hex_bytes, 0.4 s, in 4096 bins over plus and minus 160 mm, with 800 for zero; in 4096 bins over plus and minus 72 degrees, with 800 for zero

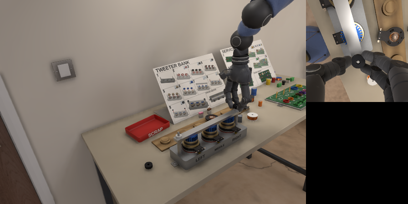R 311 387 765, 0 100 0, -20 0 98, 17, tips 0 -21 175, 15 19 177, -15 18 177. Base. Camera 1382, -4 40 92, 99 11 0

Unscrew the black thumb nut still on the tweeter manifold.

8117FC8028057FFA2AD4980072D83B8008B482C8008AB824800800800
